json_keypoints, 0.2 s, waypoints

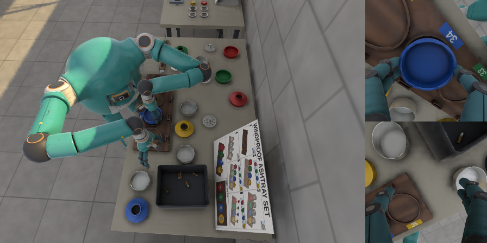R 497 -79 112, 20 6 -98, 31 -95 0, 122, tips 0 -70 145, 12 69 147, -12 69 147. L 299 62 59, 0 0 -100, -100 10 0, 96, tips 0 60 146, 12 -54 146, -12 -53 147. Base. Camera 823 -181 992, -36 31 -88, 68 74 -1
{"right": {"points": [472.9, -86.7, 229.5, 474.9, -11.7, 111.9, 519.0, -147.1, 112.4], "thumb": [0.0, -70.3, 145.3], "index": [11.5, 69.2, 146.9], "middle": [-11.5, 69.0, 146.8]}, "left": {"points": [299.8, 61.3, 179.1, 241.5, 67.5, 59.3, 357.3, 55.9, 58.9], "thumb": [0.0, 60.0, 145.6], "index": [11.5, -53.7, 146.3], "middle": [-11.5, -53.2, 146.8]}, "base": [0.0, 0.0, 0.000]}

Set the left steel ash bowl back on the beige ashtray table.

{"right": {"points": [472.9, -86.5, 229.6, 474.9, -11.5, 112.0, 518.9, -146.8, 112.5], "thumb": [0.0, -70.5, 145.3], "index": [11.5, 69.1, 147.0], "middle": [-11.5, 68.7, 146.9]}, "left": {"points": [299.7, 61.6, 170.1, 248.9, 66.8, 50.2, 349.9, 56.6, 49.9], "thumb": [0.0, 41.5, 146.9], "index": [11.5, -37.4, 146.4], "middle": [-11.5, -40.0, 147.0]}, "base": [-0.2, 0.1, 0.000]}
